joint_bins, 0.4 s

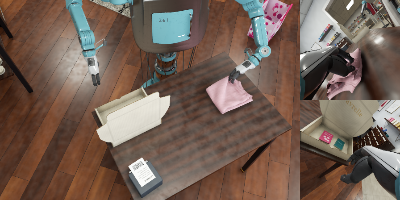R joints -66 47 36 137 38 -41 22, 232 -409 146, -1 0 -100, 100 1 -1, 50, tips 15 14 124, 21 79 125, 4 80 125. L joints -25 48 -2 83 132 -55 -115, 274 339 31, 25 -40 -88, -46 75 -47, 0, tips 17 -45 122, 29 -53 125, 5 -53 124. Torso joints 416. Base. Camera 1120 -214 1334, -51 5 -86, 13 99 -2

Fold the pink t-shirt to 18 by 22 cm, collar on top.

128 128 128 128 128 128 128 134 128 128 128 128 128 128 128 128 128 130 127 127 124 130 125 126 0 124 154 140 129 112 134 127 117 133 128 128 128 128
